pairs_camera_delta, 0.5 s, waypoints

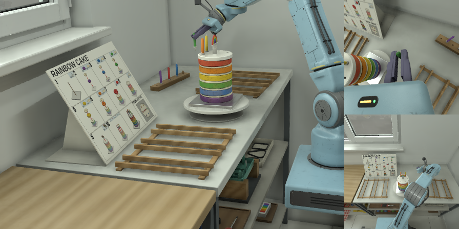R 84 -290 1904, -78 63 -3, -26 -27 92, 8. Base. Camera 570, -5 -95 -31

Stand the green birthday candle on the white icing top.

position x=+56 y=+0 z=-126 rotation rx=-0.4 ry=-17.3 rz=-4.5 grip=-2 | base forward=+0 left=+0 turn_left=+0.0
